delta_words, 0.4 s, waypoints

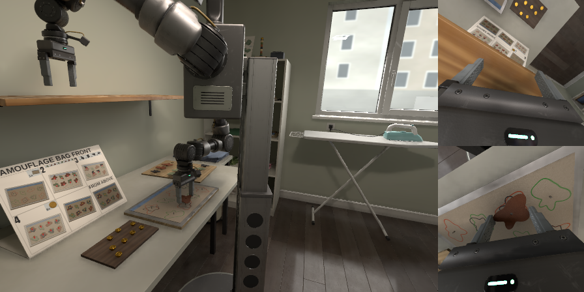R -141 465 955, 0 100 0, -51 0 -86, 74. L -522 -16 791, 0 100 0, -2 0 -100, 110. Base. Camera 524, 1 23 97, 100 -2 0

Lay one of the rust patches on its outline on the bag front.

R left 2 down 17 away 4 ccw 1 close 10 L right 0
